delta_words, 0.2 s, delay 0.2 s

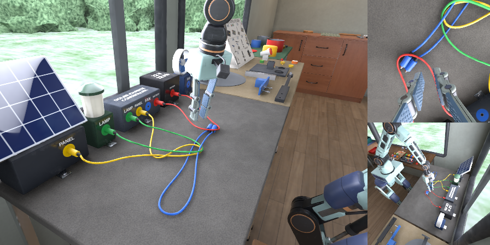R 55 277 608, -9 98 16, -84 2 -54, 21. Base. Camera 338, 2 46 89, 100 -3 0

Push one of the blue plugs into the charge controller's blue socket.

R left 7 down 29 away 1 tipnear 1 ccw 8 B500500500
